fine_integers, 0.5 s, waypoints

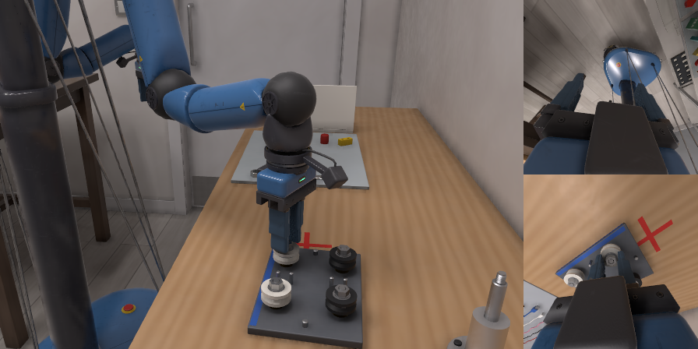R 123 -649 59, 0 0 -100, 95 32 0, 26. L 276 250 87, 0 0 -100, 0 -100 0, 94. Base. Camera -268 -1132 427, 54 75 -38, 81 -58 0
12347,-64943,5917,18267,25553,-16,2606,27637,24999,8703,-31415,-1,3,9400,0,0,0

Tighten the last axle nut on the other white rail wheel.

12339,-64949,5856,13880,28180,-13,2606,27636,24987,8704,-31416,-1,3,9400,-17,-18,-3
